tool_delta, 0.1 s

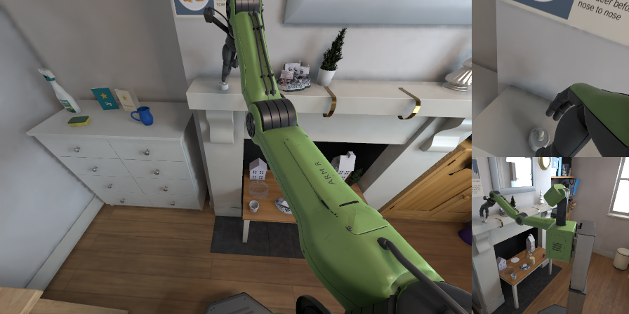R -38 211 642, -27 96 3, 9 -1 100, 54, tips 14 12 125, 24 81 126, 7 82 126, -10 40 66. Base. Head -14 45. Camera 1015, 0 70 71, 100 0 0

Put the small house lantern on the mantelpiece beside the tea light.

R499488485496500497500t500500500i500500500m500499500r500500500 B500500500 E500499
